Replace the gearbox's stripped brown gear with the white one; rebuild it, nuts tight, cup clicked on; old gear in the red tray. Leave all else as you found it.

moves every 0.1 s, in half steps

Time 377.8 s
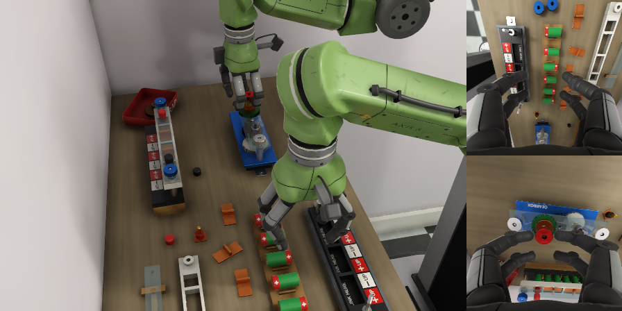C541 R498646458500600500542500409029t519478631i518523630m482522630r482478631e573597463 L520636360500600499401500483055t518536646i518464646m482464647r482536646e595590366

R513498485500376500500
R517498486500376500500
R519498490498376500500
R520498494498374500500
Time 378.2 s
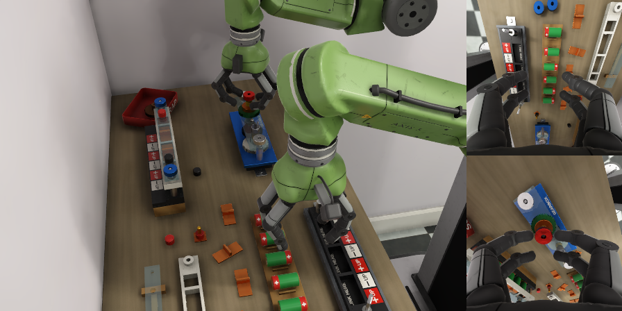C541 R501646456500600500597500474029t519478631i518523630m482522630r482478631e576596463 L520636360500600499401500483055t518536646i518464646m482464647r482536646e595590366

R520498498500374500500
R522500502500376500500
R521498506500376500500
R519500510500376500500
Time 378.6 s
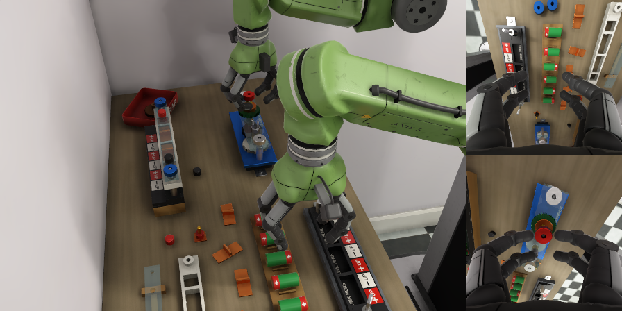C541 R505646456500600500581500558029t519478631i518523630m482522630r482478631e580594463 L520636360500600499401500483055t518536646i518464646m482464647r482536646e595590366

R515500515500374502500
R512500517500376500500
R508498517500376500500
R504498518500376500500
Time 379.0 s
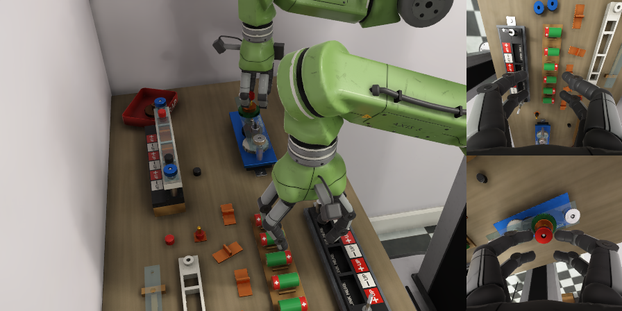C541 R507646460500600500507500600029t519478631i518523630m482522630r482478631e583592464 L520635360500600499401500483055t518536646i518464646m482464647r482536646e595590366

R500498518500382500500
R501498512500424500500
R501498506500468500500
hold
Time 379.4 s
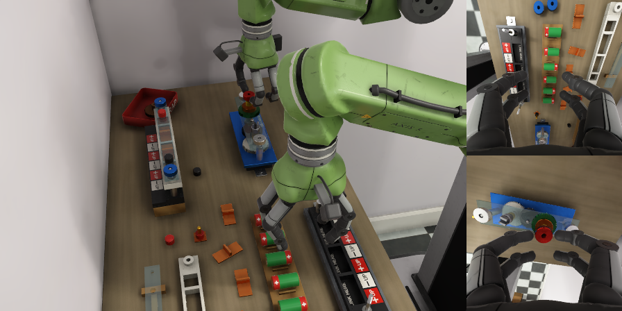C541 R506646462500600500462500593029t519478631i518523630m482522630r482478631e583590464 L520635360500600499401500483055t518536646i518464646m482464647r482536646e595590366

hold
R502500500500504500500t500504500i500498500m500497500r500503500
R502500498500506500500t500506500i500495500m500495500r500505500
R502500498500506500500r500505500
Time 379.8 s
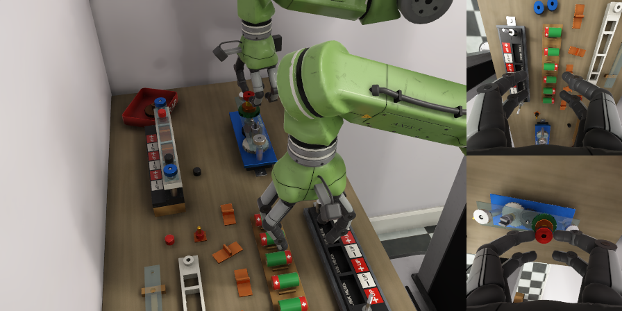C541 R506646462500600500464500593022t519481631i518520630m482519631r482481631e583590464 L520635360500600499401500483055t518536646i518464646m482464647r482536646e595590366

R504500500500506502500t500499500i500495500m500495500r500505500
R504498500500506502500t500499499i500499499m500499499r500501499
R504500498500514500500t500502497i500495497m500495497r500505497
R503500492500550500500t500506496i500491495m500492495r500508495
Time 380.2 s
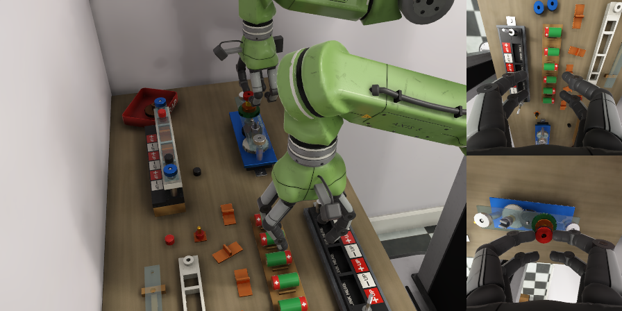C541 R507646461500600500473500596020t519482630i518518630m482515629r482485629e583591464 L520635360500600499401500483055t518536646i518464646m482464647r482536646e595590366

R503498486500588500500t500503498i500494497m500496498r500504498
R500498482500610500500t500503500i500495499m500498500r500502500
R496498482500616500500t500504500i500494499m500499501r500501501
R494498482500618500500t500505499i500493498m500498500r500502500
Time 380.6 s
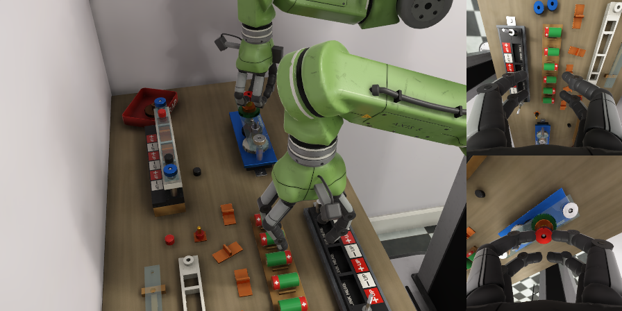C541 R506646458500600500548500588019t519482630i518517630m482511628r482489628e583593464 L520635360500600499401500483055t518536646i518464646m482464647r482536646e595590366

R490498485500618500500t500505498i500491496m500497499r500503499
R489500489500616500500t500506497i500490495m500497498r500504498
R487500491500616500500i500489494m500496498r500504498
R485500495500616500500t500506497
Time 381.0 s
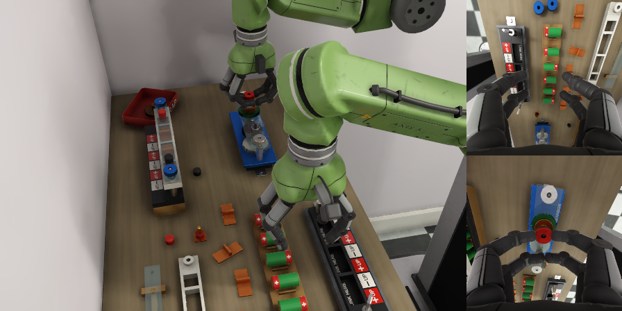C541 R503646455500600500597500525018t519483630i518517630m482507626r482493626e580595463 L520636360500600499401500483055t518536646i518464646m482464647r482536646e595590366

R484500500500616500500
R484498504500616502500i500490495m500499500
R484498506500618502500
R487500509500618500500
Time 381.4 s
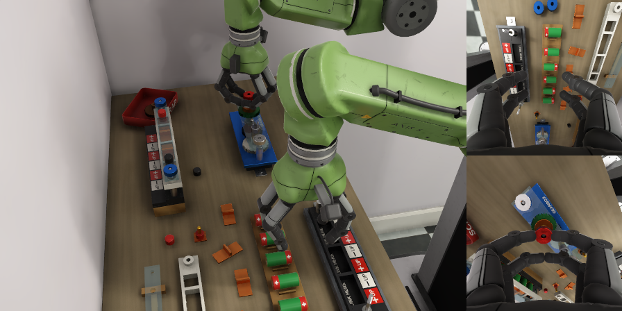C541 R500646456500600501584501446018t519483630i518517630m482507626r482493626e576596463 L520636360500600499401500483055t518536646i518464646m482464647r482536646e595590366

R489500513498618500500i500491496r500500499
R491498515500616500500m500501500r500499500
R496498517500616500500t500505497
R500500518500616500500
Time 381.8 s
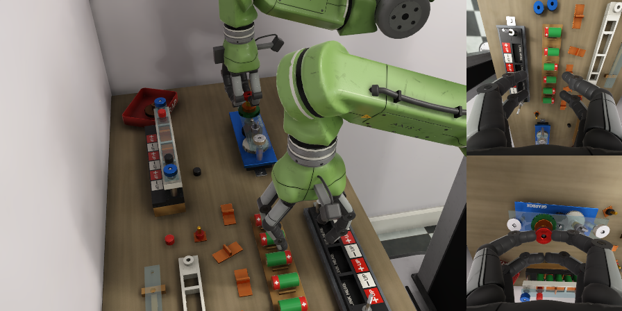C541 R498646459500600500517500401018t519483630i518517630m482508626r482492626e574597463 L520636360500600499401500483055t518536646i518464646m482464647r482536646e595590366

R502500518500618500500
R506500518500616500500t500506497i500490495m500499499r500501499
R510498517500616500500m500498499
R514498515500616500500r500502499
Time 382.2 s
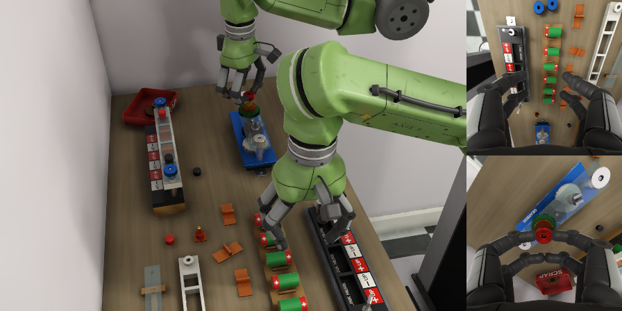C541 R498646463500600500439500421018t519483630i518517630m482507626r482493626e574598464 L520636360500600499401500483055t518536646i518464646m482464647r482536646e595590366

R515500513500618500500
R519500510500616500500
R521498506500616500500
R520498502500616500500
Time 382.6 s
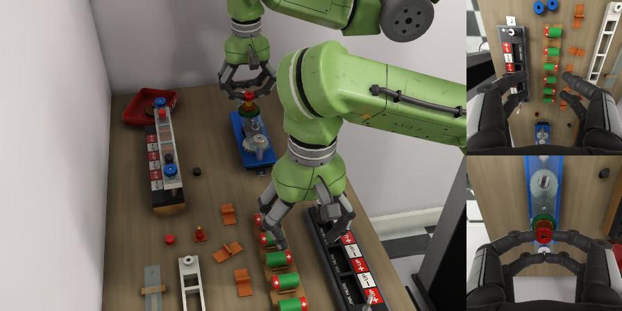C541 R502646465500600500400500491018t519483630i518517630m482507626r482493626e577600464 L520636360500600499401500483055t518536646i518464646m482464647r482536646e595590366

R520500498500616500500
R520500494500616500500
R517498492500610500500
R512498495500572500500
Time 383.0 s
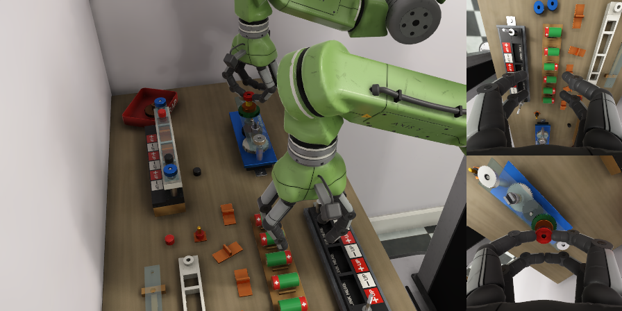C541 R505646464500600500423500564018t519483630i518517630m482507626r482493626e580601464 L520635360500600499401500483055t518536646i518464646m482464647r482536646e595590366

R506500497
hold
R502498500500500500500
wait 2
R502500500500498500500t500504498i500492496r500501500
R500500500500488500500t500501499i500497499m500499500r500501500
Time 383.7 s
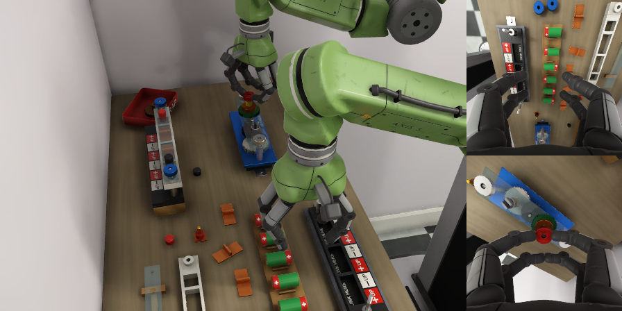C541 R505646463500600500426500567018t519483630i518517630m482507626r482493626e580601464 L520635360500600499401500483055t518536646i518464646m482464647r482536646e595590366

R496498504500450500500t500499500i500501500m500501500r500499500
R491498507500410500500t500499500i500501500
R486500505500388500500t500498500i500502500m500502500r500498500
R482500502500382500500t500498500i500502500m500503500r500497500
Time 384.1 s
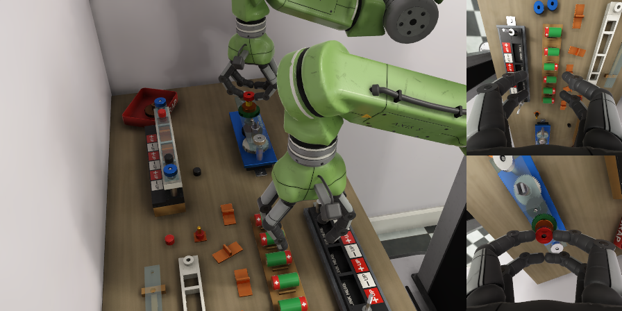C541 R503646464500600500402500521023t519481630i518520630m482508626r482492626e578600464 L520635360500600499401500483055t518536646i518464646m482464647r482536646e595590366

R484498498500382502500t500495500i500505500m500508501r500492501
R483498496500382502500m500511503r500489503
R487498491500382500500t500498501i500502500m500510504r500490504
R489498489500382500500i500499500m500507503r500493503
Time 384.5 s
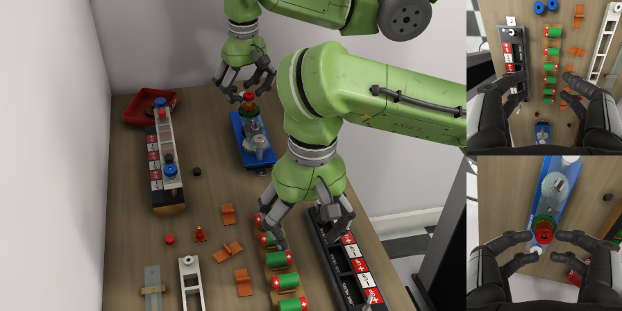C541 R499646464500600500419500442031t519476630i518524630m482518628r482482628e575599464 L520635360500600499401500483055t518536646i518464646m482464647r482536646e595590366

R491498487500382502500t499501501m500504502r500496502
R492498485500384502500
R498498482500384500500
R500498482500384500500
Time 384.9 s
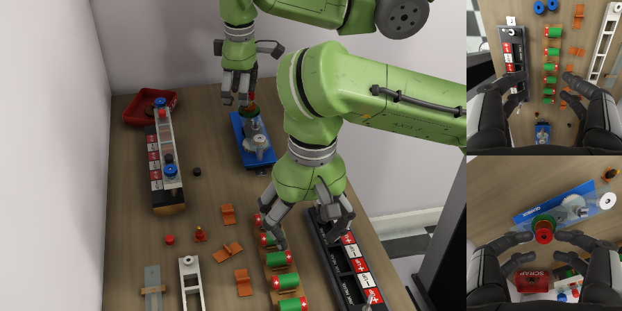C541 R498646460500600500488500401029t518477631i518522630m482521630r482479630e573598463 L520635360500600499401500483055t518536646i518464646m482464647r482536646e595590366

R504498482500382500500m500501500r500499500
R508500483500382500500
R513500485500382500500
R515498486500382502500
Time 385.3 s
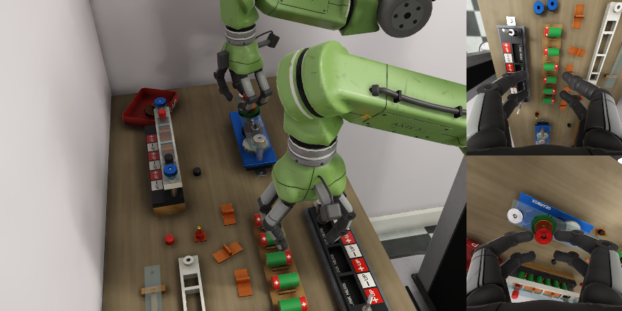C541 R499646457500600500566500425029t518477631i518522630m482522630r482478630e574596463 L520636360500600499401500483055t518536646i518464646m482464647r482536646e595590366

R517498490500384502500
R520500494500384500500
R520500498500382500500
R518498500500382500500
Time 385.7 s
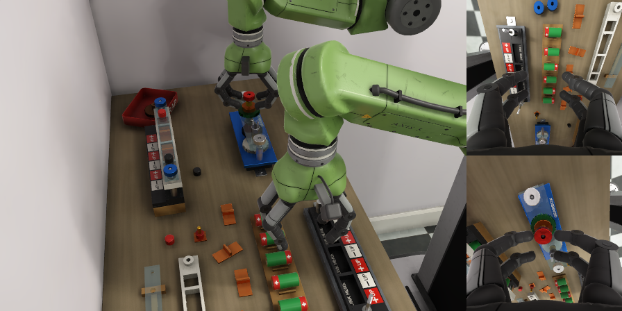C541 R502646455500600500600500497029t518477631i518522630m482522630r482478630e578595463 L520635360500600499401500483055t518536646i518464646m482464647r482536646e595590366

R518498504500382500500
R519500508500384500500
R517500512500384500500
R514498515500382500500
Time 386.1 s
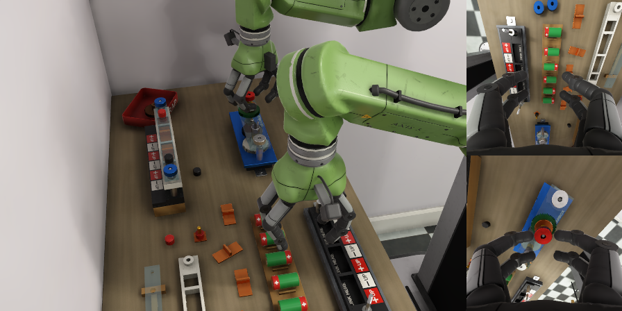C541 R505646457500600500569500572029t518477631i518522630m482522630r482478630e582594464 L520636360500600499401500483055t518536646i518464646m482464647r482536646e595590366

R510498515500382500500
R508500515500382500500
R504500518500382500500
R502500518500390500500
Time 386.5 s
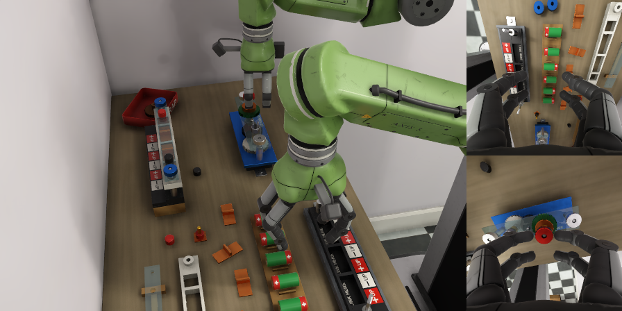C541 R507646460500600500493500600029t518477631i518522630m482522630r482478630e583591464 L520635360500600499401500483055t518536646i518464646m482464647r482536646e595590366

R499498512500430500500
R500498504500472500500
hold
hold
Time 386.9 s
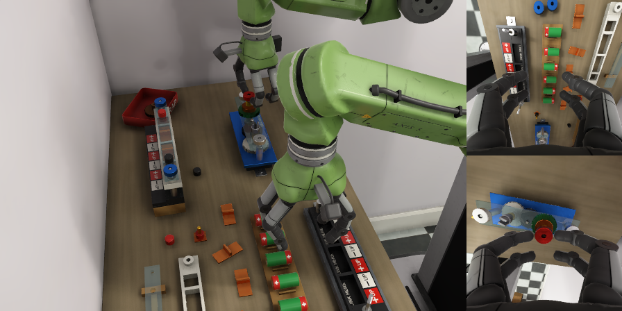C541 R506646462500600500462500593029t518477631i518522630m482522630r482478630e583590464 L520635360500600499401500483055t518536646i518464646m482464647r482536646e595590366

R502498500500502502500t500503499i500497500m500497500r500502500
R502498500500504502500t500506499i500495500m500495500r500505500
R504500500500506500500t500505500
R502500500500506500500i500495500m500495500r500505500
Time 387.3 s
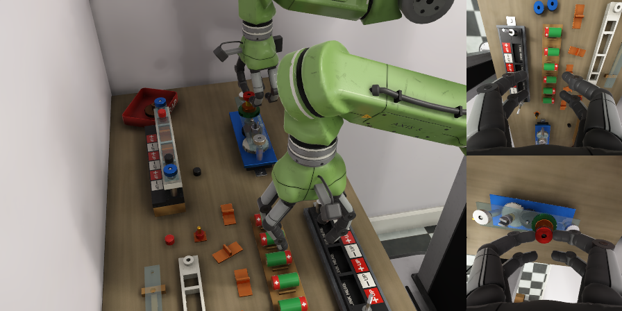C541 R506646462500600500465500594021t518482631i518519631m482518630r482482630e583590464 L520635360500600499401500483055t518536646i518464646m482464647r482536646e595590366

R502500500500506500500t500497500i500501500m500495500r500505500
R502500498500514500500t500500498i500496498m500497498r500503498
R503500492500550500500t500504497i500492496m500494497r500506497
R503498486500590500500t500507497i500488494m500492495r500508495
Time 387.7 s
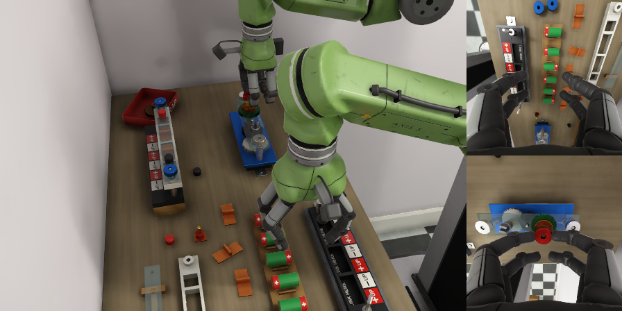C541 R507646461500600500489500599019t518482629i518517630m482513628r482487628e583591464 L520636360500600499401500483055t518536646i518464646m482464647r482536646e595590366

R502498482500610500500
R498498482500614500500t500508497i500488495m500493497r500507497
R494498482500616500500i500488495m500496499r500504499
R490498485500618500500
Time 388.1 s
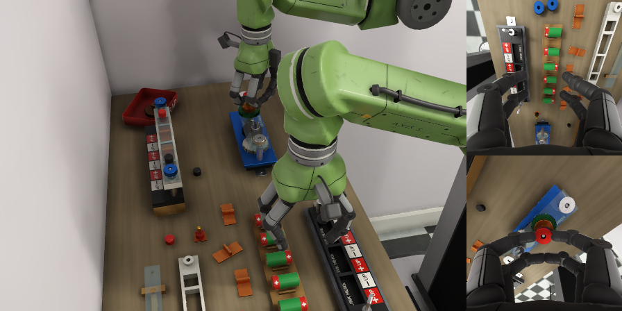C541 R506646457500600500564500577018t518483630i518516630m482507626r482493626e582593464 L520635360500600499401500483055t518536646i518464646m482464647r482536646e595590366

R489498487500618500500r500502500
R487500491500616500500
R483500496500616500500
R484500498500616500500t501506497i500489495m500500501r500500501
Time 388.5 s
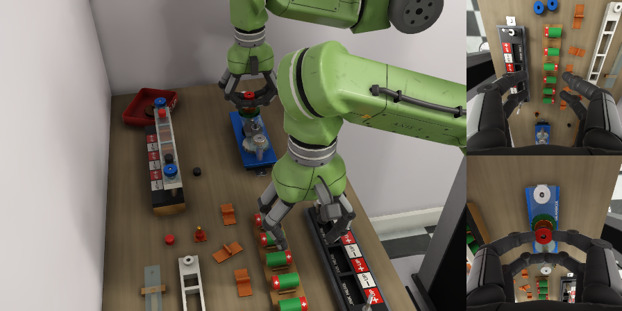C541 R502646455500600500600500505018t518483630i518517630m482507626r482493626e579595463 L520635360500600499401500483055t518536646i518464646m482464647r482536646e595590366

R484500502500616500500t501505498i500490496m500501501r500499501
R484500506500618500500t500505498i500491496
R487500509500618500500i500492497m500502501r500498501
R489500513500616500500t500504499
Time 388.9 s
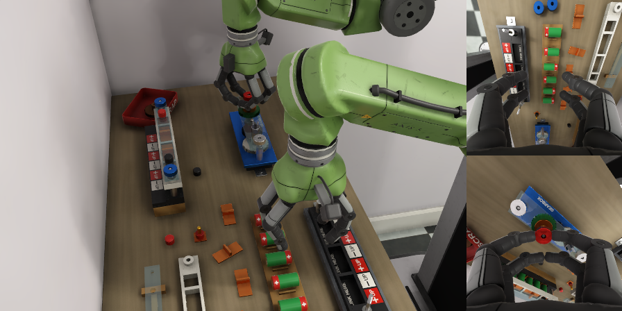C541 R499646457500600500571500430018t518482630i518517631m482508627r482492628e575596463 L520636360500600499401500483055t518536646i518464646m482464647r482536646e595590366

R491500515500616500500i500493497r500498501
R494500517500616500500
R498500518500616502500t500505498i500492497
R502500520500616500500r500501500
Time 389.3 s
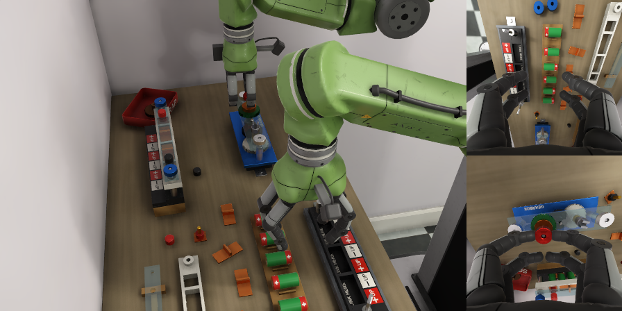C541 R497646460500600500497500400018t519482630i518517631m482509628r482491628e573597463 L520636360500600499401500483055t518536646i518464646m482464647r482536646e595590366

R506500520500616500500i500491496m500499499r500501499
R510500517500618500500
R514500515500618500500
R515500513500616500500
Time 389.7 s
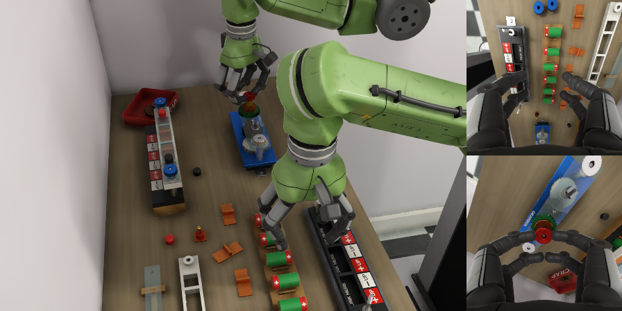C541 R499646463500600500424500435018t519483630i518517631m482508627r482492627e574599464 L520636360500600499401500483055t518536646i518464646m482464647r482536646e595590366

R519500510500616500500r500501500
R521500506500616500500
R520500502500616500500
R522500500500616500500
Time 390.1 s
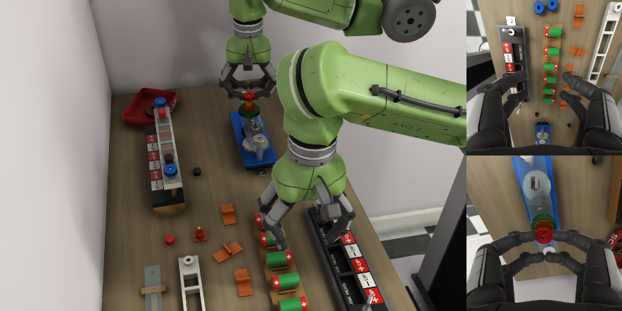C541 R502646465500600500401500511018t519483630i518517631m482508627r482492627e578600464 L520636360500600499401500483055t518536646i518464646m482464647r482536646e595590366

R520500494500616500500
R517500492500610500500
R512500495500570500500r500499500
R506500497500528500500
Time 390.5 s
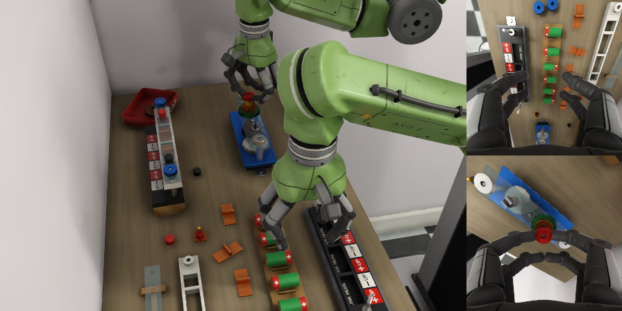C541 R505646463500600500425500567018t519483630i518517631m482508627r482492627e580601464 L520635360500600499401500483055t518536646i518464646m482464647r482536646e595590366

Ri501492497m500501501
hold
Rt500503498i501494497
R502500500500498500500t500501499i500498499m500500499
R502500502500488500500t500499500i500501500m500500499
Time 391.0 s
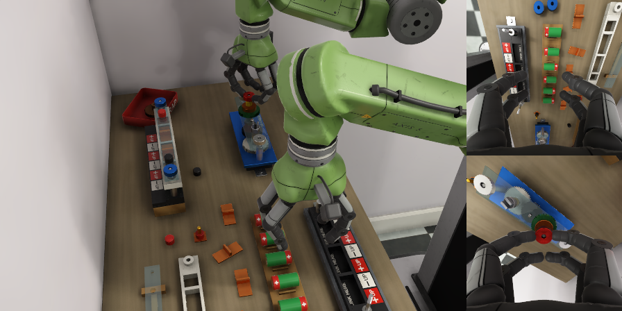C541 R505646463500600500425500566019t519482630i518518631m482509627r482491627e580601464 L520635360500600499401500483055t518536646i518464646m482464647r482536646e595590366

R496500504500448500500t500499500i500501500m500501499r500499500
R489500507502406500500t500498500i500501500m500502500r500497500
R482498506500382500500t500497500i500502500m500503500
R482498502500378500500t500494500i500505500m500508501r500492501
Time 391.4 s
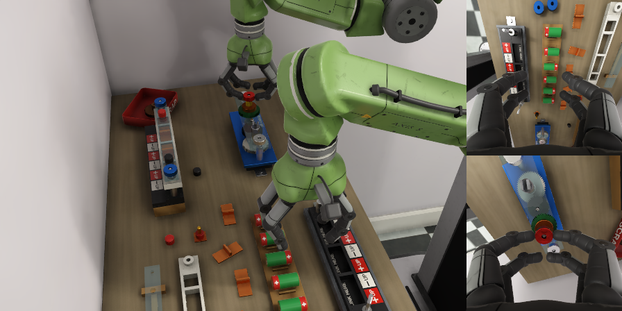C541 R502647465500600500400500507025t519479630i518520631m482511627r482489627e578600464 L520635360500600499401500483055t518536646i518464646m482464647r482536646e595590366

R484498498500378502500t500496500i500505499m500510502r500490502
R485498493500378502500t500499500i500502499m500509502r500491502
R487498491500376500500m500506502r500494502
R487498487500376500500i500499500m500504502
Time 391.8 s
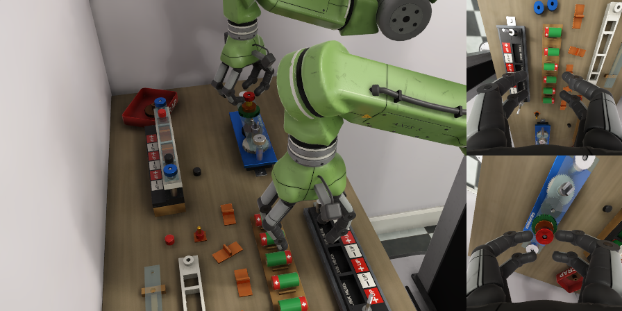C541 R499647463500600500430500428030t519477630i518523630m482521629r482479630e575599464 L520635360500600499401500483055t518536646i518464646m482464647r482536646e595590366

R490498483500376500500r500498501
R494498482500378500500
R498498482500378502500i500499500
R502498482500378502500
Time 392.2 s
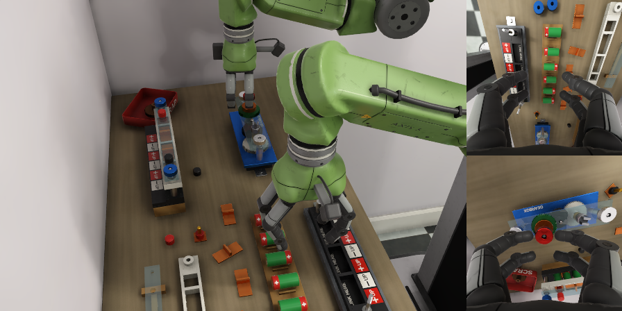C541 R498647460500600500509500400029t519477630i518523630m482522630r482478630e573597463 L520636360500600499401500483055t518536646i518464646m482464647r482536646e595590366

R508500481500378500500
R510500483500378500500
R515498486500378500500
R517498488500376500500
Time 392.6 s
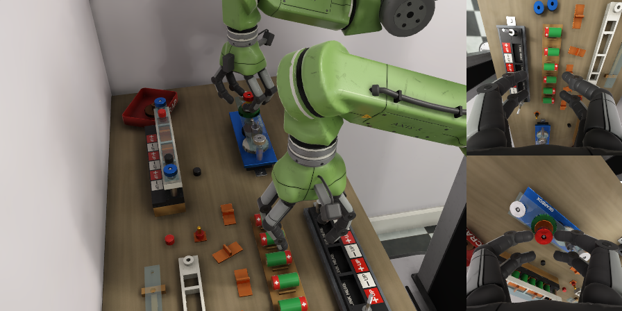C541 R500646456500600500582500443029t519477630i518522630m482522630r482478630e575596463 L520636360500600499401500483055t518536646i518464646m482464647r482536646e595590366

R519500492500376500500
R520500496500378500500
R520498500500378500500
R520498504500378500500
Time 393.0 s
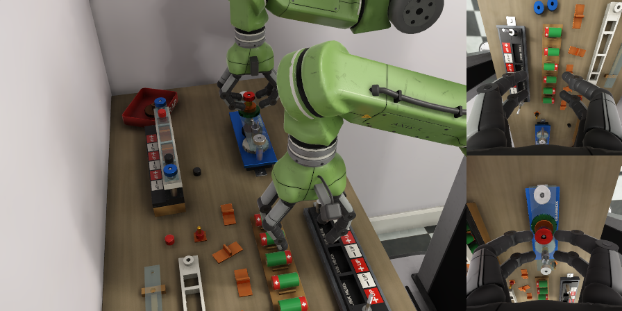C541 R503647456500600500597500526029t519477630i518522630m482522630r482478630e579595463 L520635360500600499401500483055t518536646i518464646m482464647r482536646e595590366

R519500508500378500500
R517500510500386500500
R511498507500426500500
R506498503500470500500
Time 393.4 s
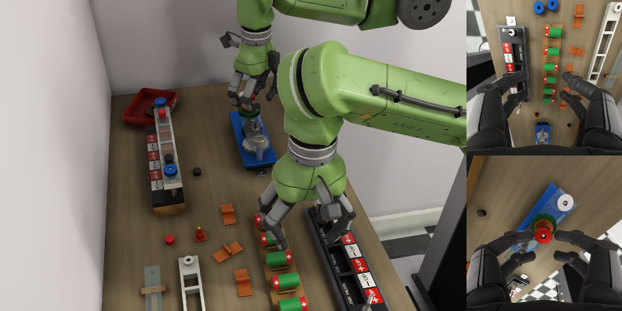C541 R506646457500600500561500579029t519477630i518522630m482522630r482478630e582593464 L520635360500600499401500483055t518536646i518464646m482464647r482536646e595590366

hold
hold
Rt500503500i500498500m500498500r500502500
Rt500505500i500495500m500495500r500505500
hold
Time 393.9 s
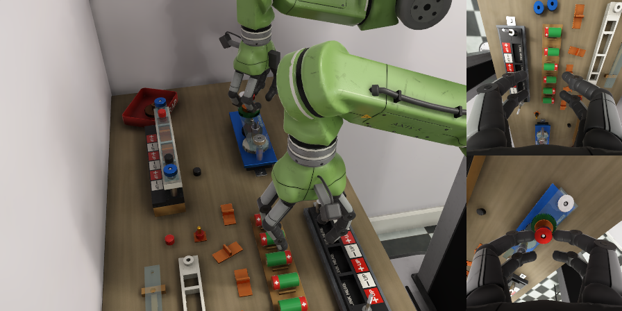C541 R506646457500600500561500579023t519481630i518519630m482519630r482481630e582593464 L520636360500600499401500483055t518536646i518464646m482464647r482536646e595590366

Rt500504500i500495500m500495500r500505500
Rt500498500i500495500m500495500r500505500
Ri500501500m500495500r500505500
Ri500501500m500495500r500505500
